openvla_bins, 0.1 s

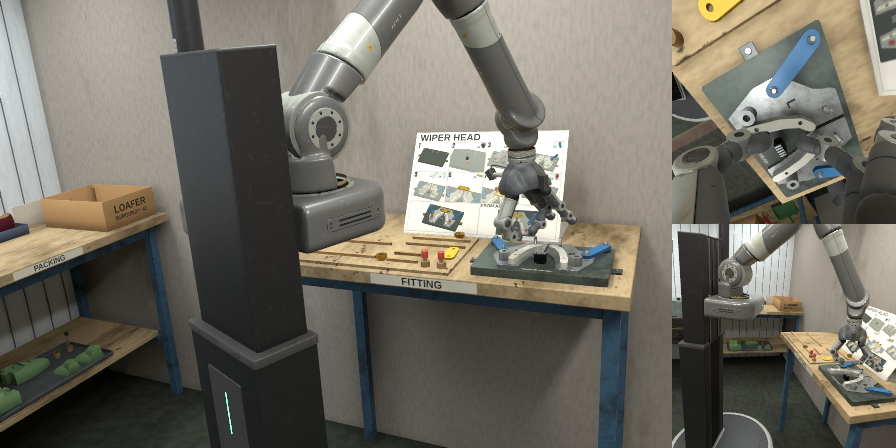R 434 27 1406, 14 95 30, 84 -27 47, 29, tips 0 -27 158, 30 123 159, 0 25 160, -30 123 159. Base. Camera 523, -9 -96 -27

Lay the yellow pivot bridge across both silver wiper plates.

121 127 132 127 104 122 48 128 128 128 128 129 127 128 128 128 128 128 128 128 128 128
